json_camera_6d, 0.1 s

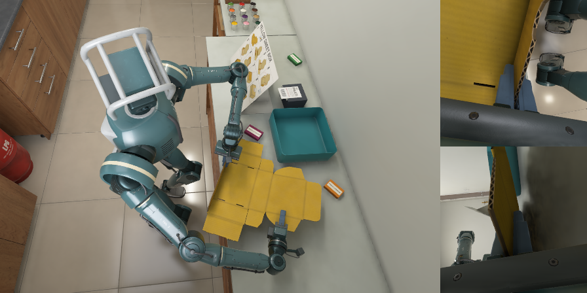R 255 275 1066, 30 -68 67, 6 72 69, 2. L 25 80 1213, -12 66 74, -95 -29 11, 3. Base. Camera 1142, 6 -49 -87
{"right": {"position": [0.255, 0.275, 1.066], "rotation": [0.953, 0.163, -0.255, 0.063, 0.718, 0.694], "gripper": 0.002}, "left": {"position": [0.025, 0.080, 1.213], "rotation": [-0.293, 0.687, -0.665, -0.949, -0.294, 0.114], "gripper": 0.003}, "base": [0.000, 0.000, 0.000]}

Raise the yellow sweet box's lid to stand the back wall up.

{"right": {"position": [0.257, 0.263, 1.055], "rotation": [0.922, 0.005, -0.387, 0.270, 0.708, 0.653], "gripper": 0.000}, "left": {"position": [0.026, 0.089, 1.214], "rotation": [-0.280, 0.711, -0.645, -0.954, -0.281, 0.105], "gripper": 0.000}, "base": [0.000, 0.000, 0.000]}
